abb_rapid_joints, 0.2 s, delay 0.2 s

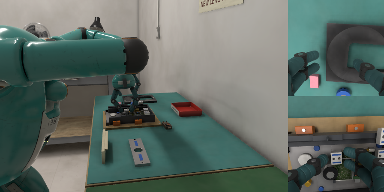R joints 116 20 -75 96 88 -87 95, 391 128 35, 7 4 -100, 99 10 7, 25, tips 0 -21 145, 12 21 147, -12 20 147. L joints 82 101 -60 120 -80 82 45, 403 368 43, -4 0 -100, 100 7 -4, 56, tips 0 37 145, 12 -36 146, -12 -36 147. Torso joints 407. Base. Camera 372 -767 324, 10 96 -26, 99 -10 0
T_ROB_R: MoveAbsJ [115.8,20.2,-75.5,95.7,87.7,-87.1,94.5], vmax, fine, tool0;
T_ROB_R: g_MoveTo 24.7;
T_ROB_R: Set_thumb [0.0,-21.4,145.3];
T_ROB_R: Set_index [11.5,20.6,147.0];
T_ROB_R: Set_middle [-11.5,20.3,146.7];
T_ROB_L: MoveAbsJ [82.3,101.3,-60.2,120.3,-79.5,82.4,45.2], vmax, fine, tool0;
T_ROB_L: g_MoveTo 55.6;
T_ROB_L: Set_thumb [0.0,37.0,145.2];
T_ROB_L: Set_index [11.5,-35.8,146.4];
T_ROB_L: Set_middle [-11.5,-35.6,146.5];
Set_torso [407.2];
Set_base [0.0,0.0,0.0];

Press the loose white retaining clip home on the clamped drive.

T_ROB_R: MoveAbsJ [117.0,20.4,-74.5,95.3,88.4,-88.2,94.5], vmax, fine, tool0;
T_ROB_R: g_MoveTo 24.9;
T_ROB_R: Set_thumb [0.0,-21.5,145.3];
T_ROB_R: Set_index [11.5,20.1,147.0];
T_ROB_R: Set_middle [-11.5,19.7,146.5];
T_ROB_L: g_MoveTo 55.7;
T_ROB_L: Set_thumb [0.0,37.3,145.2];
T_ROB_L: Set_index [11.5,-36.3,146.4];
T_ROB_L: Set_middle [-11.5,-35.6,146.4];
